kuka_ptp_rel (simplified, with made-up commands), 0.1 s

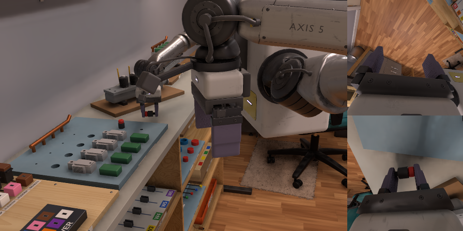R joints 47 92 -68 130 -103 73 -42, 316 -433 946, 0 0 -100, 99 -14 0, 40. L joints 31 114 -9 127 121 -95 30, 283 440 1239, 0 0 -100, 0 -100 0, 94. Torso joints 526. Base. Camera 417 943 1476, -13 -92 -37, -99 16 -5

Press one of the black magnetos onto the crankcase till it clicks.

R: PTP_REL {A1 0.10, A2 -0.26, A3 0.33, A4 0.11, A5 0.06, A6 0.50, A7 3.92}
R: GRIP(0.8)
